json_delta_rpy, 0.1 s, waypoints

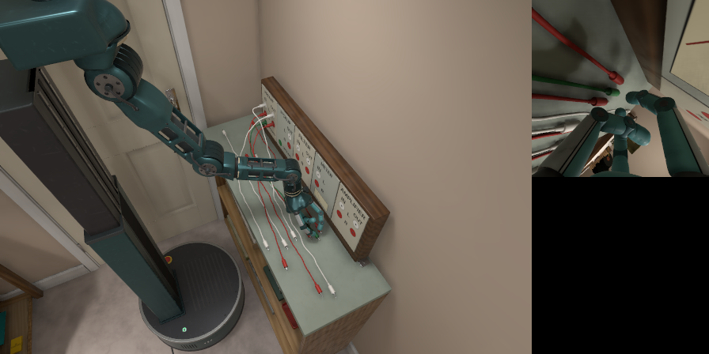R 512 -261 884, 24 -73 -64, 21 -61 77, 28, tips 0 30 107, 16 9 152, -16 9 152. Base. Camera 151 -727 1864, 23 59 -77, 92 -39 -2

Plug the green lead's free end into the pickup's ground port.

{"arm": {"position": {"x": 0.4, "y": 1.3, "z": -19.5}, "rotation": {"roll": 0.1, "pitch": -0.2, "yaw": -0.8}, "thumb": {"thumb_x": 0.0, "thumb_y": -0.1, "thumb_z": 0.0}, "index": {"index_x": 0.3, "index_y": -0.4, "index_z": 0.2}, "middle": {"middle_x": -0.2, "middle_y": -0.4, "middle_z": 0.2}}, "base": {"forward": -0.1, "left": 0.0, "turn_left": 0.0}}
